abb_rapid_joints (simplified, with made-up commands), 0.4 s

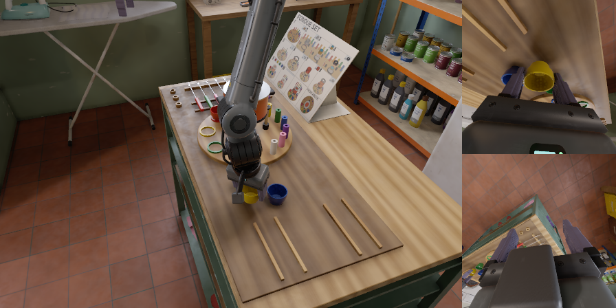R joints 25 -6 -14 79 1 -105 15, 554 -106 318, 0 0 -100, 0 -100 0, 94. L joints -5 70 -67 59 -27 23 -38, 65 600 71, -12 -26 -96, 92 -40 0, 57. Torso joints 771. Base. Camera 95 1215 735, 3 -76 -65, -100 -4 0
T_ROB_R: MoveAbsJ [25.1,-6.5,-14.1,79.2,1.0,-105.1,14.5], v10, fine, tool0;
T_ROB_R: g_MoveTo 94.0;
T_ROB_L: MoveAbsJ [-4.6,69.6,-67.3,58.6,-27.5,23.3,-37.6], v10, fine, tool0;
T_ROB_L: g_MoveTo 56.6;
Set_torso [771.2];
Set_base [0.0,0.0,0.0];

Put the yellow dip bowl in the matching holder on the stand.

T_ROB_L: MoveAbsJ [0.9,77.2,-65.7,78.1,-35.3,11.5,-38.1], v300, fine, tool0;
T_ROB_L: g_MoveTo 50.2;
Set_base [0.1,0.0,0.0];
